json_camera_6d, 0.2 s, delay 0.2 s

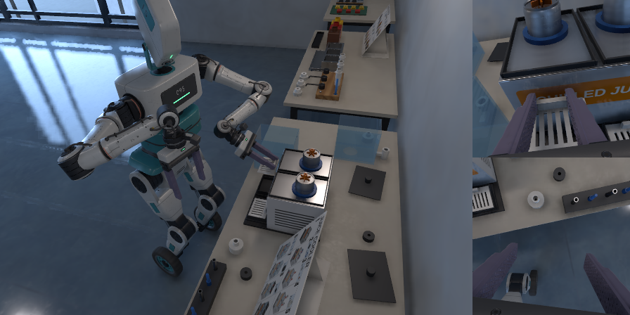R -154 93 1116, 18 82 55, -63 52 -57, 100. L 158 21 1415, 84 54 10, -31 62 -72, 43. Base. Camera 1809, -6 -77 -63
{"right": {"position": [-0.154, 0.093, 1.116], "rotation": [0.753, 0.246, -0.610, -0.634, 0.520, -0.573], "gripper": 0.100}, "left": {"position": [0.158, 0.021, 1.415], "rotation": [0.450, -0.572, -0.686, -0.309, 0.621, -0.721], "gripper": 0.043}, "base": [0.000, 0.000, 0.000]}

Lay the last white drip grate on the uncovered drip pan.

{"right": {"position": [-0.154, 0.094, 1.116], "rotation": [0.753, 0.246, -0.610, -0.634, 0.520, -0.573], "gripper": 0.100}, "left": {"position": [0.163, 0.079, 1.463], "rotation": [0.452, -0.570, -0.686, -0.313, 0.619, -0.720], "gripper": 0.033}, "base": [0.000, 0.000, 0.000]}
